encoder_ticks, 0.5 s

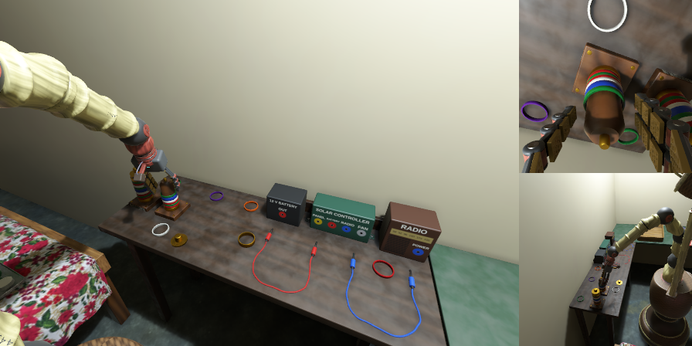R joints -46 2 30 95 -1 32 3, 457 444 125, 25 24 -94, -70 72 0, 76. Torso joints 62. Camera 197 -313 630, 60 60 -53, 70 -71 -1
1520,2068,2390,3132,2033,2418,2085,76,62

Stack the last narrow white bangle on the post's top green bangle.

1502,1975,2446,3269,2022,2337,2102,76,62
